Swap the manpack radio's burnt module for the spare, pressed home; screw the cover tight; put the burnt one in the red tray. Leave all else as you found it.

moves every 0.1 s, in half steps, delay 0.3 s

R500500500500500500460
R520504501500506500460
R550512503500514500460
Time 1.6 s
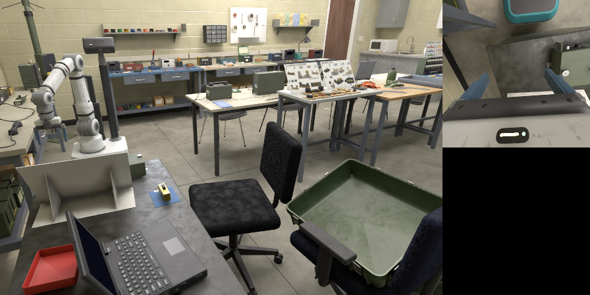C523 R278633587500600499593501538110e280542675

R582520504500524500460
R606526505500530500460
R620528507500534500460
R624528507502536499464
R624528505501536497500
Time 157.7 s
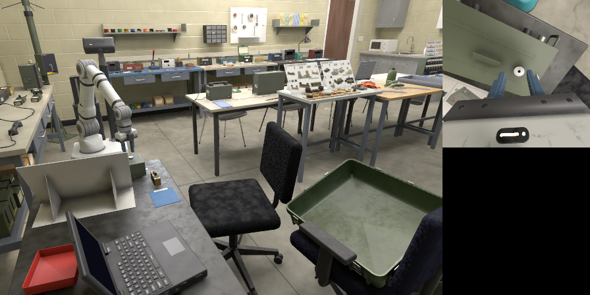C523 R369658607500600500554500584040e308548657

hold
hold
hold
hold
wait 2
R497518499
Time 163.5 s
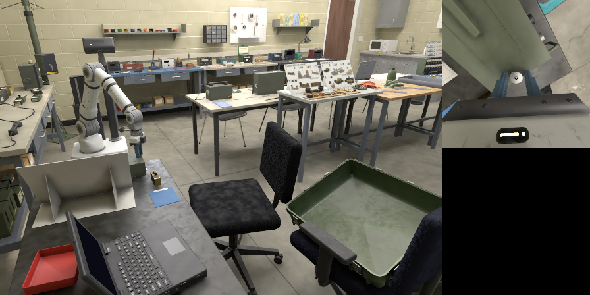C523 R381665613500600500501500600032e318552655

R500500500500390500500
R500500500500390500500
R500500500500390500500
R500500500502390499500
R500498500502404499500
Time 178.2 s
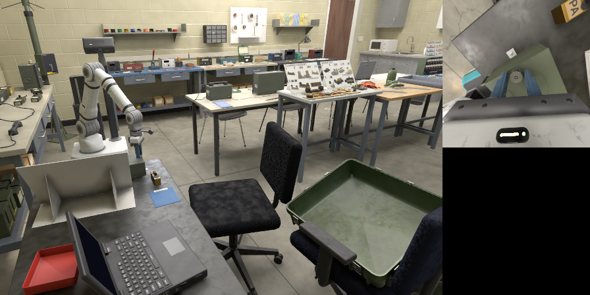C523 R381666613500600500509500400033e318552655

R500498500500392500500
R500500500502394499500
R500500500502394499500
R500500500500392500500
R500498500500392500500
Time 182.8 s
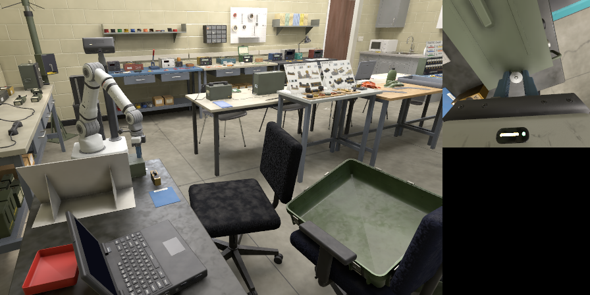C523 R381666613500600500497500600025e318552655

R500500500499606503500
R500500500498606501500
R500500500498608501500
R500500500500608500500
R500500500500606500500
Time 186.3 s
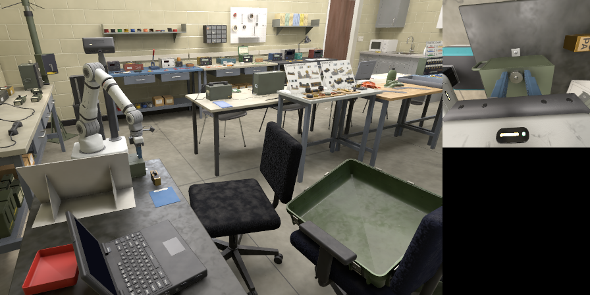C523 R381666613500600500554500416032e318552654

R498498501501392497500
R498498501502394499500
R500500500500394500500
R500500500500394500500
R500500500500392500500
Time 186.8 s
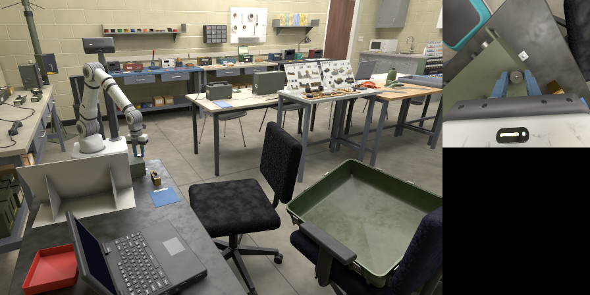C523 R381666613500600500600500497032e318552655

R500500500500392500500
R500500500500394500500
R500500500502394499500
R500500500502392499500
R500500500500392500500
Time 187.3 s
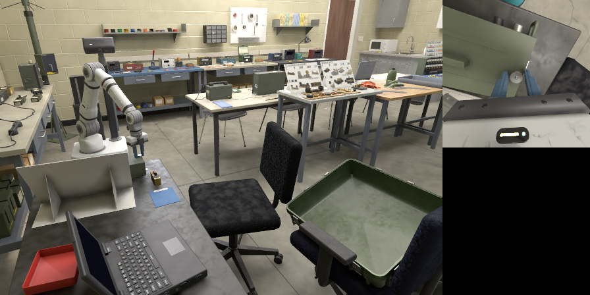C523 R381666613500600500559500581032e318552655

R500498500500394500500
R500498500500394500500
R500500500500394500500
R500500500502392499500
R500500500502392499500
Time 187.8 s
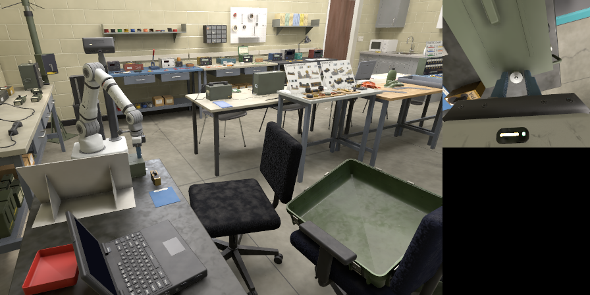C523 R381666613500600500468500595032e318552654

R500500500499394498500
R500500500499394498500
R500498500500398500500
R500500500500420500500
R500500500500446500500
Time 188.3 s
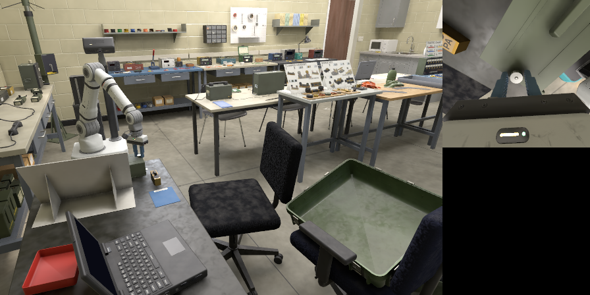C523 R381666613500600500404500527032e318552654

R498500501502474499500
hold
R500500500500498500500
hold
hold
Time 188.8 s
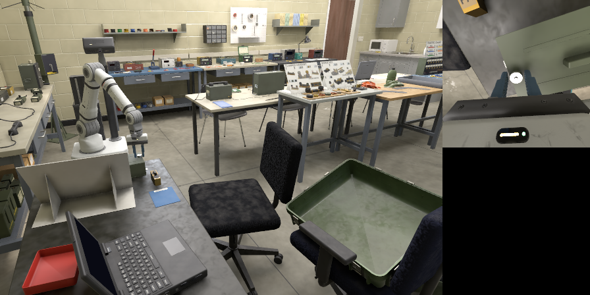C523 R381666613500600500403500475032e318552654

R500498500500502500468
hold
hold
hold
R500500500500502500500
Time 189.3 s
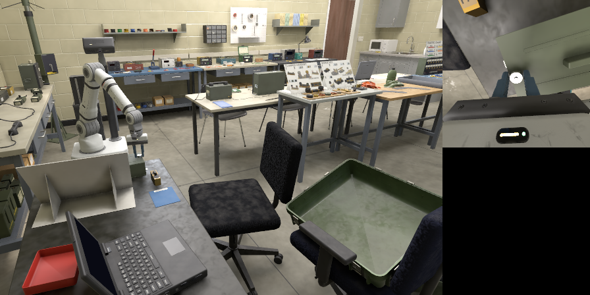C523 R381666613500600500403500475026e318552654

R500500500500516500500
R500500500500536500500
R500500500500566500500
R500500500498592501500
R500500500498604501500
R500500500498606501500
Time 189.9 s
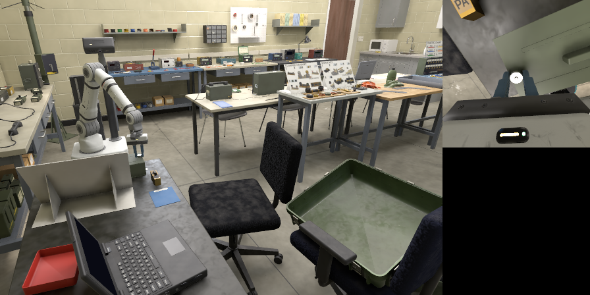C523 R381666613500600500401500487025e318552654

R500500500500606500500
R500500500500606500500
R500500500501608502500
R500500500501608502500
R500500500501606502500
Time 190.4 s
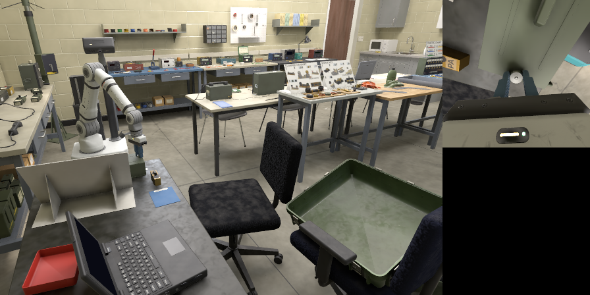C523 R381666613500600500428500569025e318552655

R500500500500606500500
R500500500498608501500
R500500500499608503500
R500500500501606502500
R500500500498606501500
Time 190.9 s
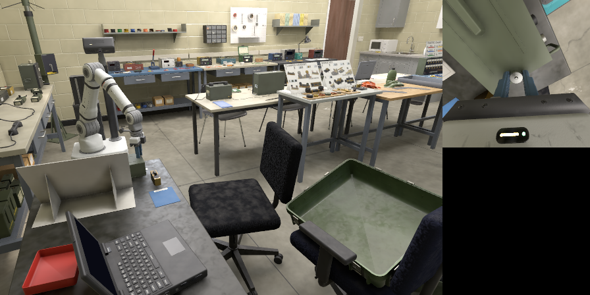C523 R381666613500600500516500599025e318552654

R500500500498608501500
R500500500498608501500
R499500498498608501500
R499500498499606503500
R499500498501606502500
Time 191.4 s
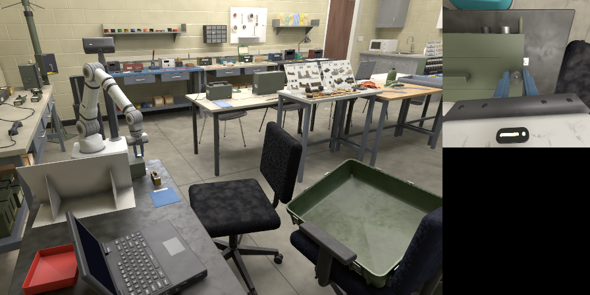C523 R381666613500600500590500543025e318552655

R499500498499606503500
R499500498499608503500
R499500498498608501500
R499500498498608501500
R499500498499606503500
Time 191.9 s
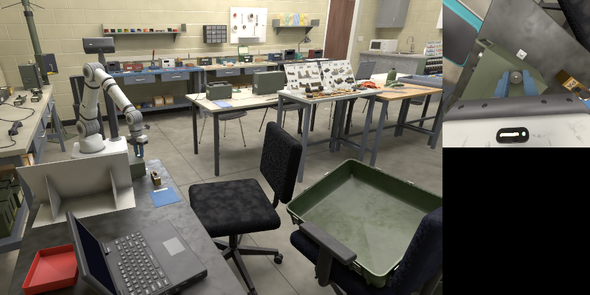C523 R381666613500600500587500450025e318552654

R497500499499606503500
R498500501498602501500
R498498501500580500500
R498498501500554500500
R498498501500528500500
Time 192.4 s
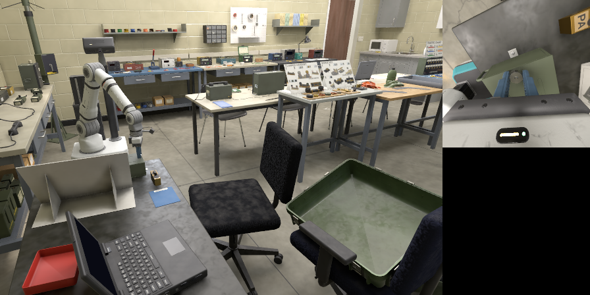C523 R381666613500600500508500400025e318552654

hold
hold
R498498501500498500515
R498498501500498500507
hold
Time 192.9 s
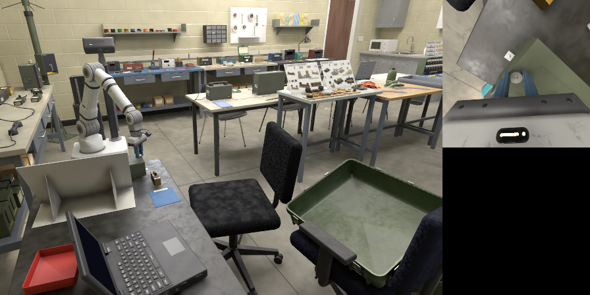C523 R381666613500600500465500407025e318552654

R500500500
R500500500500498500500
R500500500500484500500
R500500500500464500500
R500500500500432500500
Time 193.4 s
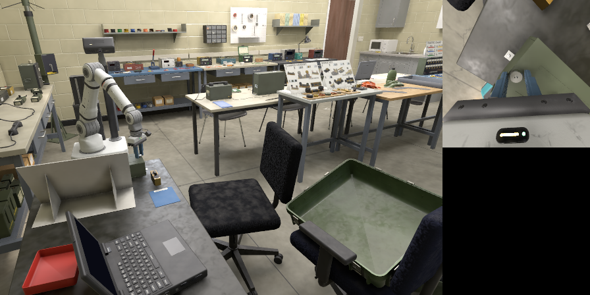C523 R381666613500600500465500406032e318552654

R500500500500406500500
R500500500500394500500
R500500500500392500500
R500500500502390499500
R500500500502390499500
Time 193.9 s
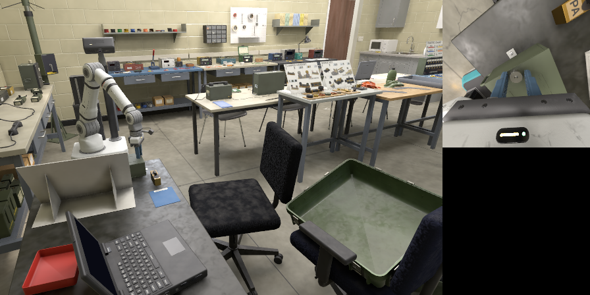C523 R381666613500600500509500400032e318552654

R500500500502392499500
R500498500500392500500
R500498500500390500500
R500500500502390499500
R500500500502390499500
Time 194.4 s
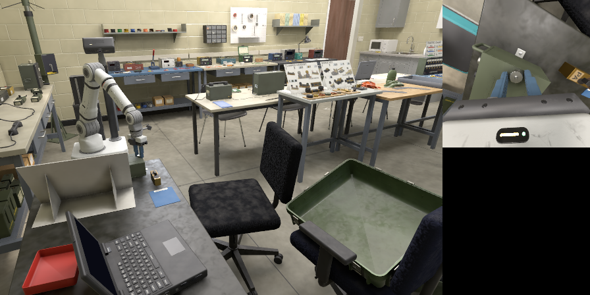C523 R381666613500600500588500453032e318552654

R500500500502392499500
R500500500499392498500
R500500500499390498500
R500498500500390500500
R500500500500390500500
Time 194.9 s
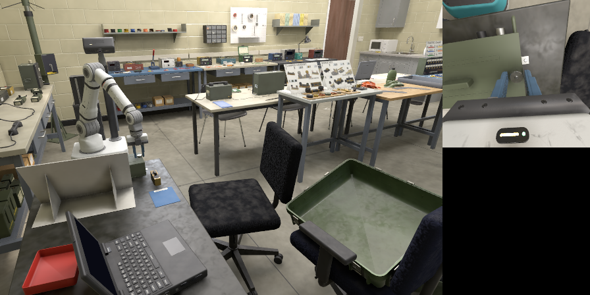C523 R381666613500600500588500548032e318552654

R500500500502392499500
R498500501502392499500
R500500500500390500500
R500500500500390500500
R500498500500390500500
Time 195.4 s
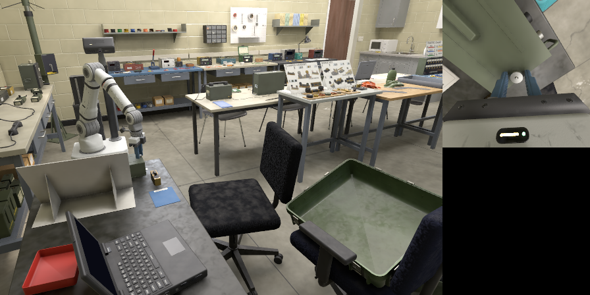C523 R381666613500600500508500600032e318552654

R500498500500392500500
R500500500502392499500
R500500500502390499500
R500500500501390497500
R501498502499390498500
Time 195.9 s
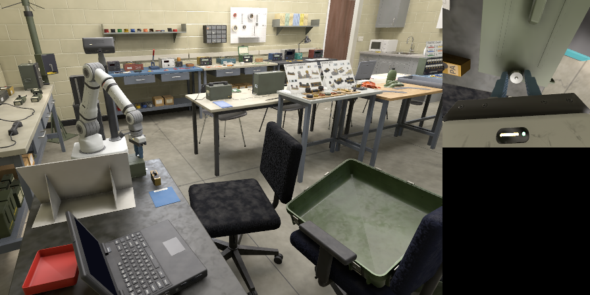C523 R381666613500600500421500562032e318552654

R500500500500392500500
R500500500500396500500
R500500500502418499500
R498500501502446499500
R500500500500474500500
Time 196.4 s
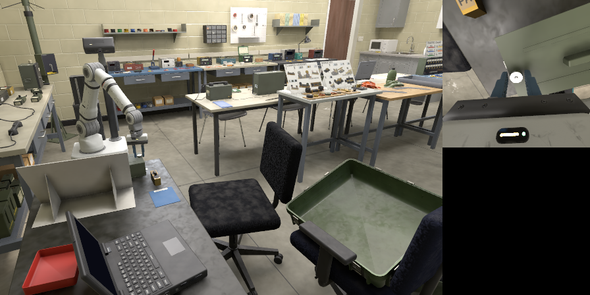C523 R381666613500600500405500468032e318552654

hold
hold
hold
R500500500500500500468
hold
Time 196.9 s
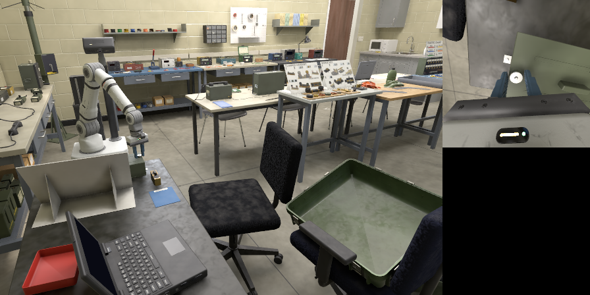C523 R381666613500600500428500431032e318552654

hold
hold
hold
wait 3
R500498500500502500500
R500500500500516500500
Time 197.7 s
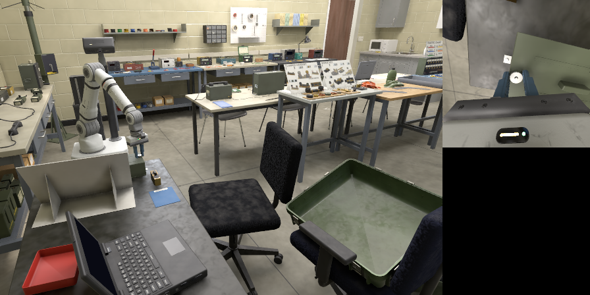C523 R381666613500600500428500431025e318552654

R500500500500536500500
R500500500500566500500
R500500500500592500500
R500500500498606501500
R500500500498608501500
R500500500498608501500
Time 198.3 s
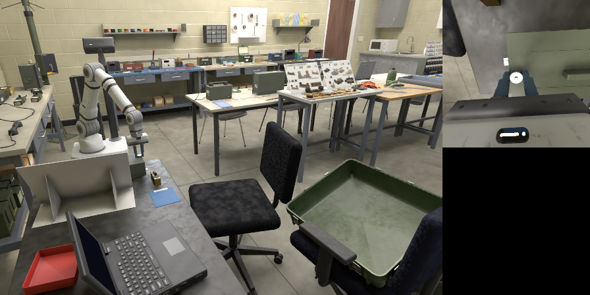C523 R381666613500600500408500460025e318552654

R500500500498608501500
R500500500499608503500
R500500500501608502500
R500500500500608500500
R500500500500608500500
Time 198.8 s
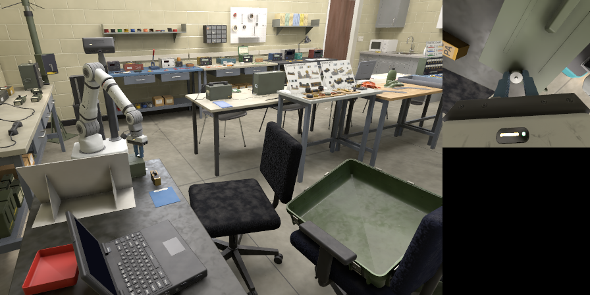C523 R381666613500600500415500553025e318552654

R500500500500608500500
R500500500501608502500
R500500500501608502500
R500500500498608501500
R500500500498608501500
